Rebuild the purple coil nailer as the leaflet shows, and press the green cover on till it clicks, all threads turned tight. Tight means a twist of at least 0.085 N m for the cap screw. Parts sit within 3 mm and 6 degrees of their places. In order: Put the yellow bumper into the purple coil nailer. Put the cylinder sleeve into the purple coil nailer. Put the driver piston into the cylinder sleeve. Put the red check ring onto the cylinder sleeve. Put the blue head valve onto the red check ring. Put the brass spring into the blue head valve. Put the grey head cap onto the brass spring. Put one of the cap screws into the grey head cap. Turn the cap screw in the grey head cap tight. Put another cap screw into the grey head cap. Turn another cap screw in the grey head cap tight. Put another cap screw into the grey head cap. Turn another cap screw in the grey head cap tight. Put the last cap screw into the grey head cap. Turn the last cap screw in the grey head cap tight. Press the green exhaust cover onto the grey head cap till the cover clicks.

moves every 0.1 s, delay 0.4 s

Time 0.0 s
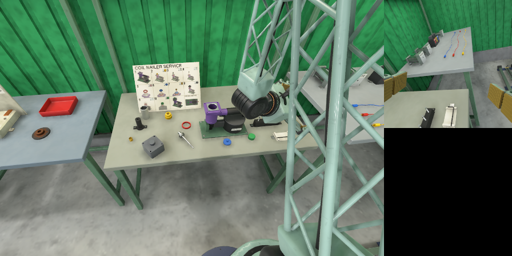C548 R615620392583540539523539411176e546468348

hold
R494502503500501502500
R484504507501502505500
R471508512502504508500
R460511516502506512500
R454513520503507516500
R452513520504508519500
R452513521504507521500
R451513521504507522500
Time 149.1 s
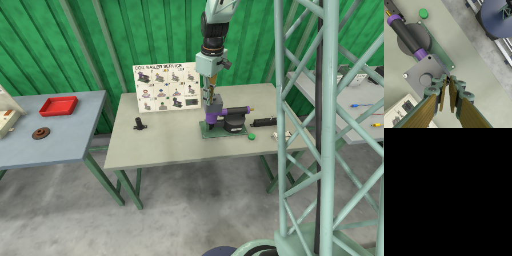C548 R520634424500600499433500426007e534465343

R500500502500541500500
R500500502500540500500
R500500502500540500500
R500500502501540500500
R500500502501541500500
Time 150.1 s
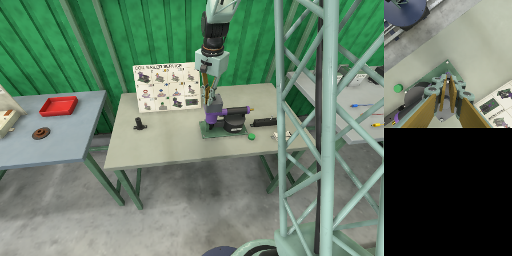C548 R520634424500600499431501572007e534466343

R501500501500541499500
R501500501500541499500
R501500501501540499500
R501500501500540500500
R501500500500540500500
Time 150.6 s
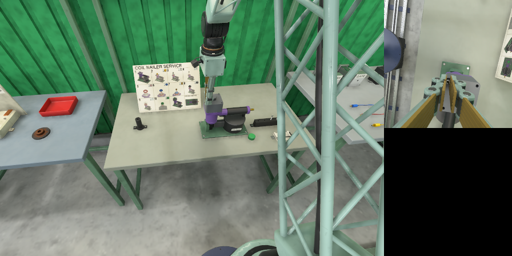C548 R520634424500600499501501600007e534466343

R501500500500540500500
R501500500501530499500
R501500500500513499500
R501500500500502500500
hold
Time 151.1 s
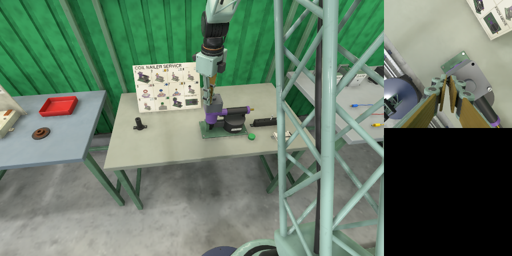C548 R520634424500600499564501577007e534466343

R500500500
hold
hold
hold
hold
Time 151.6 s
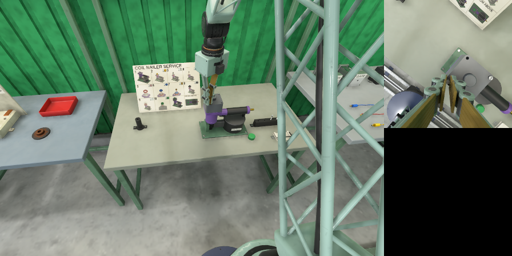C548 R520634424499600500578501563007e534465343

R500500500500500500510
hold
hold
hold
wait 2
R500500500500492500500
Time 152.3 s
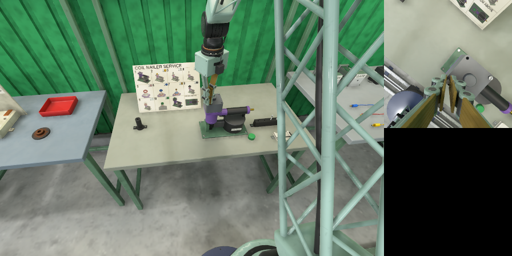C548 R520634424500600500578500563011e534465343

R501500500500476500500
R501500500500464500500
R500500500500460500500
R500500500500459500500
R500500500500459500500
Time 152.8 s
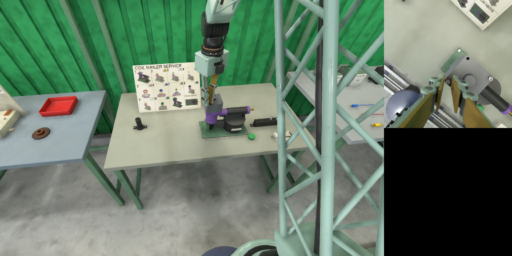C548 R520634424500600500571500570018e534465343

R500500500500459500500
R500500500500460500500
R500500500500460500500
R500500500500459500500
R500500500500459500500
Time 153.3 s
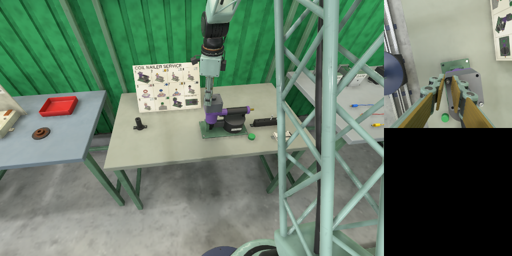C548 R520634424500600500503500600018e534465343

R500500500500460500500
R500500500499460500500
R500500500499460500500
R500500501500460500500
R500500500500459501500
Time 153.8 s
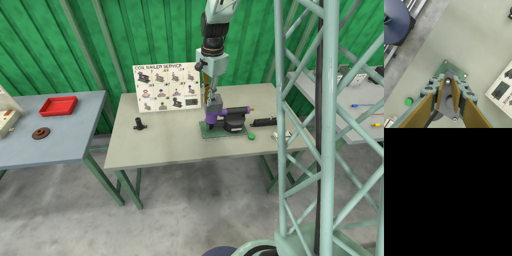C548 R520634424500600500438500578018e534465343

R500500500500459501500
R500500500500460500500
R500500499500460500500
R500500500500460500500
R501500500500460500500
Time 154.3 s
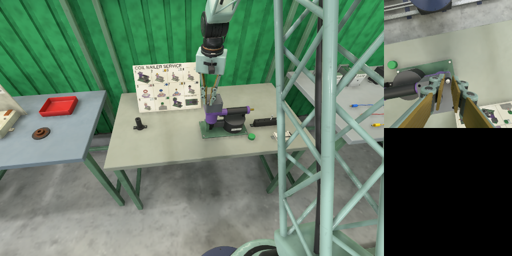C548 R520634424500600500400500505018e534466343

R500500500500459500500
R500500500500459500500
R500500500500459500500
R500500500500460500500
R500500500500460500500
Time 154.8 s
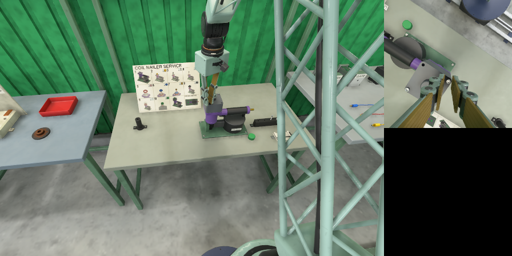C548 R520634424500600500425500434018e534466343

R500500500500460500500
R500500500500459500500
R500500500500459501500
R500500500500460501500
R500500500500460500500
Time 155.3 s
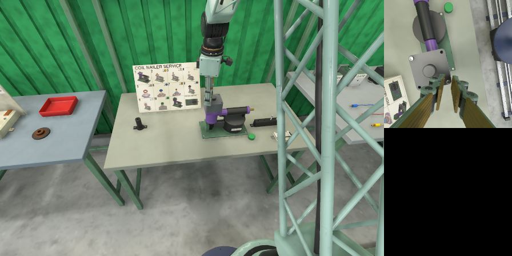C548 R520634424500600500485500401018e534466343

R500500500500460500500
R500500500500460500500
R500500500500460500500
R499500500500470500500
R500500500500487500500
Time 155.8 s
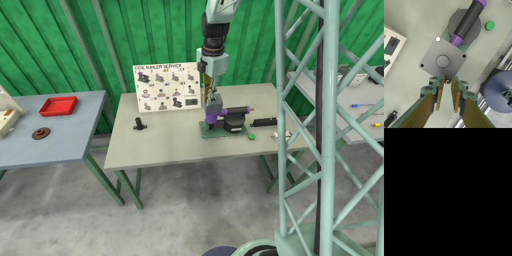C548 R520634424500600500565500424018e534465343

hold
R500500500500500500482
hold
hold
hold
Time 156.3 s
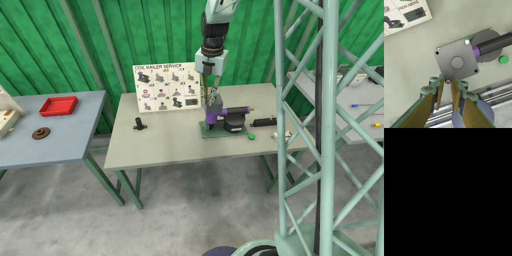C548 R520634424500600500593500464018e534465343

hold
hold
hold
R500500500500511500500
R500500500500528500500
